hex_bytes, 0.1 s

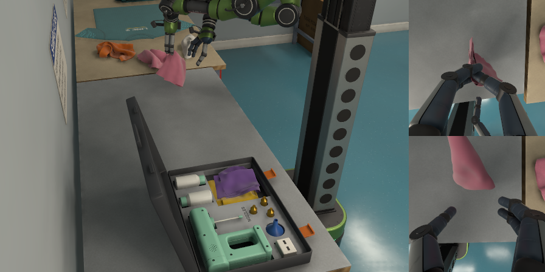R -42 746 1754, -43 90 -9, -34 -6 94, 76, tips 0 -47 145, 12 46 147, -12 46 147. L -151 689 1698, -9 100 -3, 4 4 100, 0, tips 0 -1 142, 12 2 146, -12 -12 144. Base. Camera 884, 0 56 83, 100 0 0

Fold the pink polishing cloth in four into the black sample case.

800800800800800800677800800800800800800800800800800800800800800800FFF800800800800800800800800800800800800
